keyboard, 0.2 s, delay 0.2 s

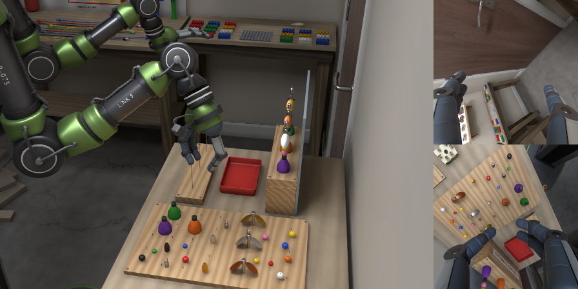R -38 626 921, -5 100 4, -77 -7 64, 33, tips 0 -25 146, 12 25 147, -12 25 147. L -80 600 1487, 76 56 33, -52 83 -22, 126, tips 0 75 145, 12 -74 147, -12 -74 147. Base. Camera 826, -1 53 85, 100 1 0

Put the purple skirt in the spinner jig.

R> a26 f32 s1 q5 x13 thumb 0 -3 2 index 0 1 1 middle 0 1 1
